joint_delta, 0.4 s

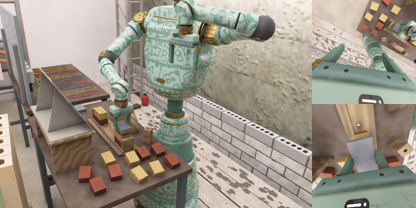R joints 56 12 -87 79 84 -93 22, 407 -25 128, 0 2 -100, -97 26 0, 58. L joints 117 65 -92 130 153 -122 108, 317 263 504, 0 0 -100, 0 -100 0, 110. Torso joints 472. Base. Camera 1200 895 800, -69 -60 -41, -67 75 2

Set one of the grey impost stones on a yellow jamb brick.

R500494498491500496506493 L500500500500500500500500 B500500500
